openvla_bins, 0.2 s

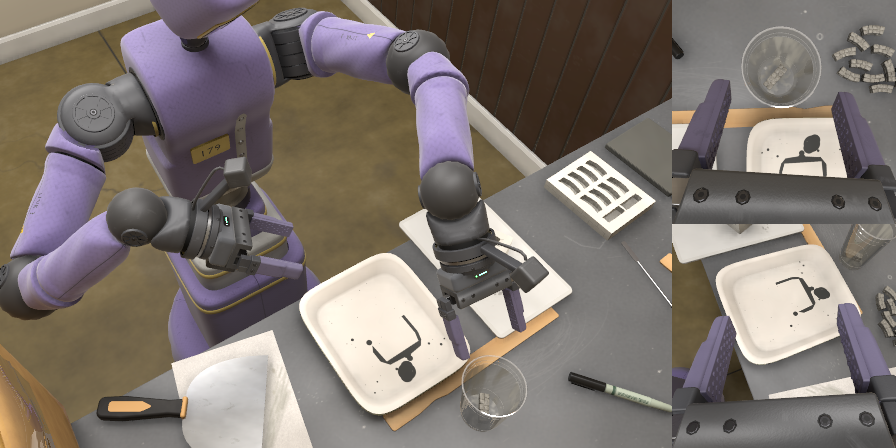R -60 30 762, 89 21 40, 20 62 -76, 68. L 177 127 727, 30 92 25, -90 37 -25, 68. Camera 835, 0 -59 -81

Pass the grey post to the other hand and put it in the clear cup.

128 128 128 128 128 128 255 123 118 131 128 128 128 255
